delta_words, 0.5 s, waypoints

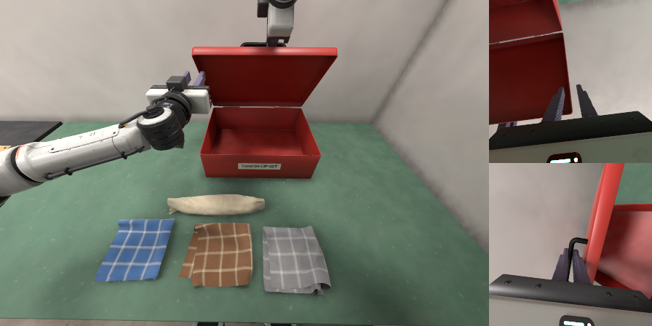R 73 117 575, 1 67 74, -2 74 -67, 12. L -141 180 517, 2 0 100, -100 -1 2, 31. Base. Head 0 46. Camera 1278, 0 72 70, 100 0 0

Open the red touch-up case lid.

R up 1 ccw 1 close 3 L right 6 up 1 away 3 tipaway 0 B500500500 E500501
